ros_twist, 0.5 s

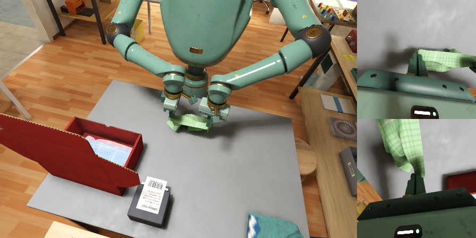R 412 -37 124, 1 0 -100, 100 0 1, 2. L 421 128 128, 1 0 -100, -12 -99 0, 2. Base. Camera 943 77 784, -61 -10 -79, -23 97 6

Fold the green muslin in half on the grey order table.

right_twist: {linear: {x: -0.069, y: -0.052, z: 0.124}, angular: {x: 0.00, y: 0.05, z: 0.00}}
right_gripper: {position: 0.005}
left_twist: {linear: {x: -0.069, y: -0.052, z: 0.122}, angular: {x: 0.00, y: 0.07, z: 0.12}}
left_gripper: {position: 0.000}
cmd_vel: {linear: {x: 0.000, y: 0.000}, angular: {z: 0.000}}
